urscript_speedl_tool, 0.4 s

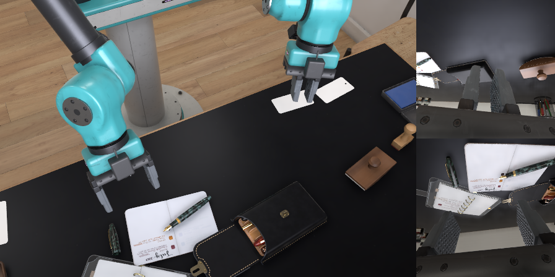R -144 644 353, 22 90 -36, 86 -1 51, 82. L 195 619 569, -8 95 -31, 100 7 -4, 18. Camera 774, 0 81 59, 100 0 0

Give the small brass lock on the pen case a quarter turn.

speedl(in_tool([0.039, -0.053, -0.034, -0.01, 0.04, 0.00]), a=5) # right
rq_move(0) # right
speedl(in_tool([-0.204, -0.025, 0.136, 0.17, -0.32, 0.51]), a=5) # left
rq_move(205) # left
